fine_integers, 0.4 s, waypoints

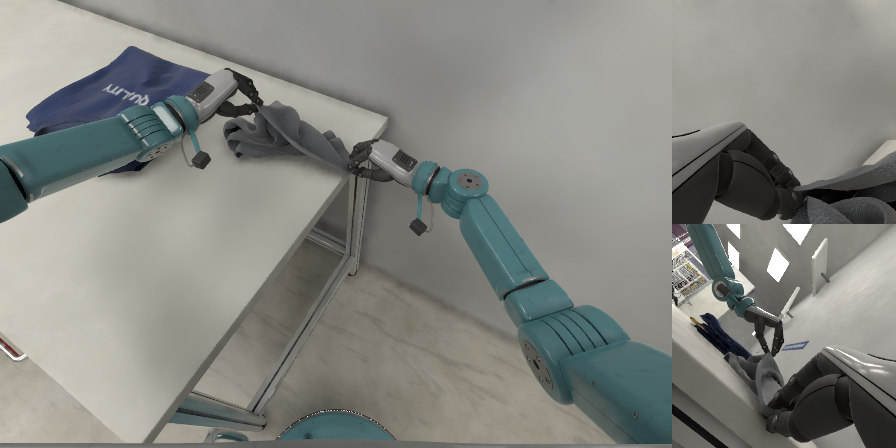R 627 -36 815, 43 63 -64, 37 53 77, 0, tips 13 38 125, 21 52 126, 3 49 126. L 726 164 896, 58 -47 -67, -51 42 -75, 0, tips 14 -37 125, 20 -50 125, 5 -49 126. Base. Head 0 56. Camera 161 0 1296, 56 0 -83, 0 -100 0
62713,-3567,81455,7868,25242,11772,0,1342,3782,12527,2135,5196,12613,300,4941,12563,72566,16374,89627,-11037,23395,-10477,0,1439,-3692,12519,2018,-4996,12549,506,-4853,12609,0,0,0,13,9777

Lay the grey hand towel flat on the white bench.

62627,-3666,82125,7970,25182,11745,19,1644,5818,11775,1993,3851,12080,421,4323,12237,72568,16474,90024,-11038,23396,-10477,0,1698,-5639,11823,1983,-3815,12084,506,-4205,12281,-15,5,0,13,9770
